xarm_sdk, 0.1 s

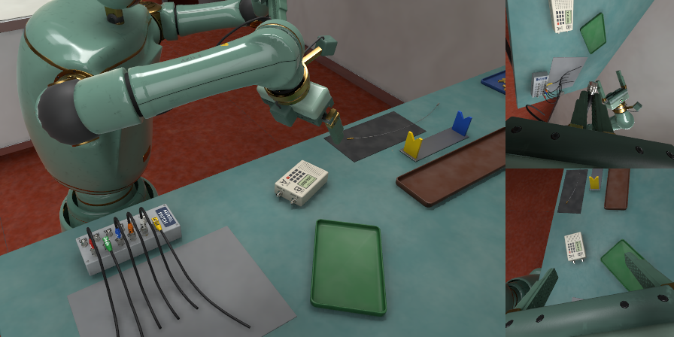R 617 -287 285, 28 48 -83, 86 -51 -1, 110. L 533 -30 371, 17 -78 -60, 64 -37 67, 9. Camera 612 -942 711, -11 77 -63, 99 15 0
right.set_servo_cartesian([616.5, -286.8, 285.1, -179.6, -33.7, 58.8])
right.set_gripper_position(850)
left.set_servo_cartesian([532.6, -29.6, 371.3, 131.7, 25.8, 33.6])
left.set_gripper_position(68)

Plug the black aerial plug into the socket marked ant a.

right.set_servo_cartesian([615.5, -288.2, 285.3, -179.6, -33.7, 58.8])
left.set_servo_cartesian([531.6, -31.1, 370.7, 131.7, 25.8, 33.6])
left.set_gripper_position(1)
